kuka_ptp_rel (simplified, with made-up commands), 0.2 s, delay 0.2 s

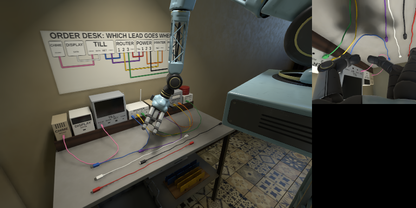R joints 8 54 3 124 -54 -25 -85, 642 55 934, 33 36 -87, -69 72 3, 17, tips 0 -21 158, 30 125 157, 0 19 160, -30 125 156. Torso joints 734. Base. Camera 67 530 1366, 68 -62 -40, -68 -73 -2

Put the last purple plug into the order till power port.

PTP_REL {A1 0.13, A2 1.01, A3 2.10, A4 -0.95, A5 -7.59, A6 1.44, A7 1.08}
